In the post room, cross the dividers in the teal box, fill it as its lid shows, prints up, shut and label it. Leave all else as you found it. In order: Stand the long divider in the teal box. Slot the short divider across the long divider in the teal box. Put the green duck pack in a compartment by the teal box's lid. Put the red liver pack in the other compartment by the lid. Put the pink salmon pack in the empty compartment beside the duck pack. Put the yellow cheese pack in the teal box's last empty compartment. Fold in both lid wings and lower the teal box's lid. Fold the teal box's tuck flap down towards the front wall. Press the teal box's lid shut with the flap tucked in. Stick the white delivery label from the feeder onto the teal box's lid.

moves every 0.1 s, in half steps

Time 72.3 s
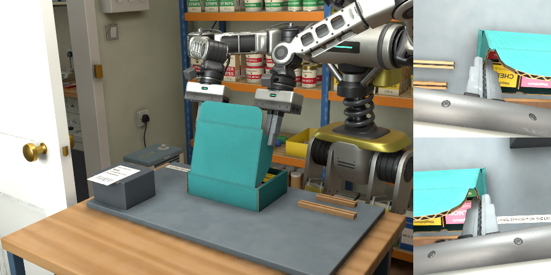C516 R493588559477592468413496549002e493539647 L534588530475592468426503567002e607504522

R528530523455536515500 L512530535472464535500e462490536
R525538526455520521500 L516536534465480536500e450504541
R522540526457506524500 L518538530462492530500e444526536
R516534521466500522500 L514532522469498525500e452542518
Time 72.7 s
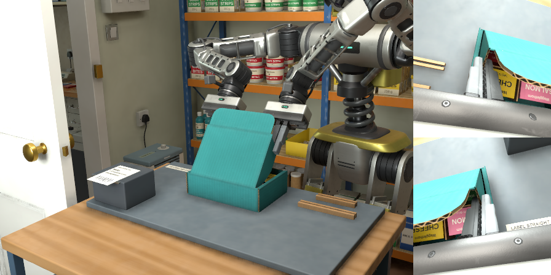C516 R498595565458571443420501560002e493547660 L537596536459571442419500558002e597504531

R512524514478500514500 L507522515480498517500e467546502
R505512506490500506500 L502512506491500508500e485530498
L500504503497500503500e494512500
hold
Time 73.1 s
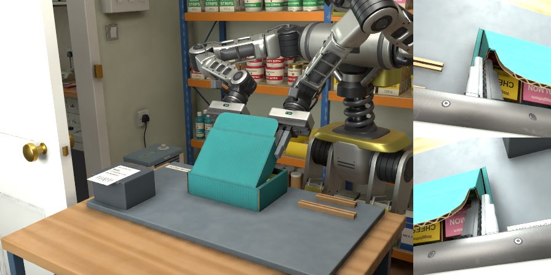C516 R499598566454564438420501560002e494551665 L538598538455564438418499558002e592511531

hold
L500500500500500500516
hold
hold
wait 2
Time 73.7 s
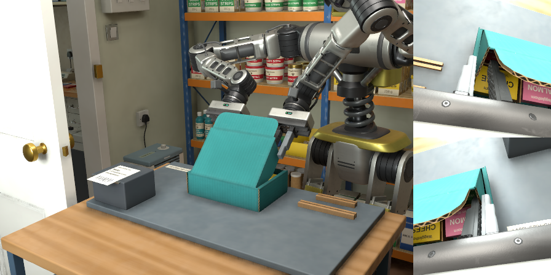C516 R499597566455564438420501560002e494551665 L538598538455564438418499558018e592511531

hold
L500496500
L506486510
L517474520
L535474509503500500500
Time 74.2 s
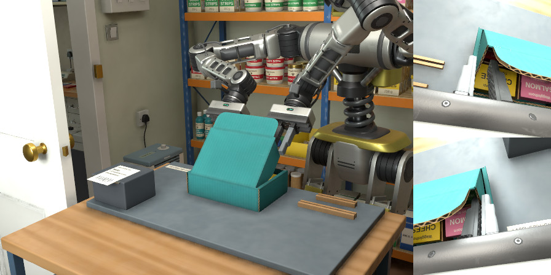C516 R499597566455564438420501560002e494551665 L540595540455564438418499558018e593509531

R502502499 L547480493511500504500
L536488490530502511500e582502426
L518494493551502516514e611524406
L507498496562502520500e624530414
